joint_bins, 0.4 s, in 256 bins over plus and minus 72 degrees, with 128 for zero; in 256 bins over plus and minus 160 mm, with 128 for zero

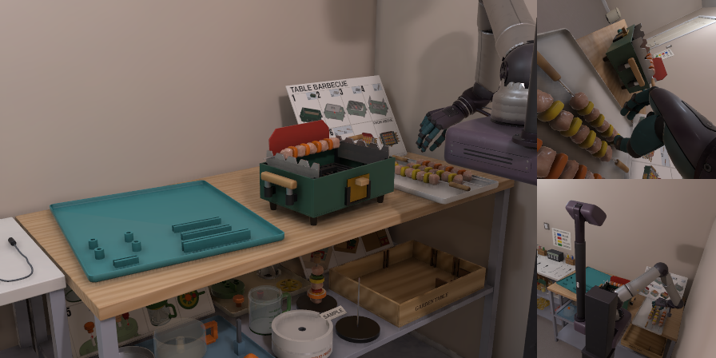R joints 41 60 -9 85 -121 -78 -3, 484 -211 102, 45 21 -87, -5 98 21, 35, tips 15 22 124, 23 72 126, 6 72 125, -10 40 66, -21 39 60. Torso joints 759. Base. Camera -625 1162 520, 78 -56 -29, -58 -81 -1

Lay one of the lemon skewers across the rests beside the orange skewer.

129 135 128 122 128 128 124 93 128 128 128 128 128 128 128 128 128 128 128 128 128 128 128 128 128 128 128
